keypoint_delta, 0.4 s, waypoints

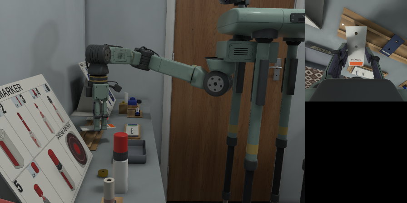R -189 281 980, -1 100 0, -44 0 90, 49. Base. Camera 359, 1 20 98, 100 -3 0

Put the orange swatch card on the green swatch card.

R565501560527499536478499464 B500500500
